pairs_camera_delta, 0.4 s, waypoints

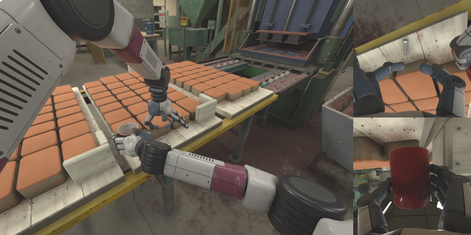R -183 76 578, -55 -12 83, -81 33 -49, 71, tips 0 -47 145, 23 40 147, 0 42 147, -23 41 147. L -63 47 637, 1 80 60, -98 13 -16, 26, tips 0 23 129, 23 -102 129, 0 -21 131, -23 -103 129. Camera 1284, 0 -82 -57

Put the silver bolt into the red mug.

R: position x=-1 y=-1 z=-1 rotation rx=-0.2 ry=+0.2 rz=-0.4 grip=-15 thumb thumb_x=+0 thumb_y=+33 thumb_z=-6 index index_x=+0 index_y=-18 index_z=-2 middle middle_x=+0 middle_y=-18 middle_z=-2 ring ring_x=+0 ring_y=-18 ring_z=-2 | L: position x=+22 y=+52 z=+49 rotation rx=-2.2 ry=+2.1 rz=+0.7 grip=+1 thumb thumb_x=+0 thumb_y=+0 thumb_z=+0 index index_x=+0 index_y=+1 index_z=+1 middle middle_x=+0 middle_y=+0 middle_z=+0 ring ring_x=+0 ring_y=-1 ring_z=+0
